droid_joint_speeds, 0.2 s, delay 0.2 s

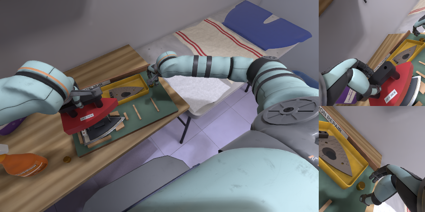R joints 39 58 -53 104 50 -71 81, 504 -255 68, 0 0 -100, 100 -2 0, 45, tips 13 11 104, 18 68 106, 3 68 106. L joints 73 39 -65 126 88 -126 135, 411 41 236, 0 1 -100, -100 3 0, 23, tips 12 -20 104, 17 -55 105, 3 -56 105. Torso joints 307. Base. Camera 87 -36 621, 43 -27 -86, -49 -87 3

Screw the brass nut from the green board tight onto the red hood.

[0.00, 0.00, 0.00, 0.00, 0.00, 0.00, 0.00, 0.44, 0.000, 0.000, 0.000, 0.000, 0.000, 0.000, 0.000, 0.000, 0.000, 0.00, 0.00, 0.00, 0.00, 0.00, 0.00, 0.00, 0.90, 0.000, 0.000, 0.000, 0.000, 0.000, 0.000, 0.000, 0.000, 0.000, 0.000, 0.000, 0.000, 0.00]
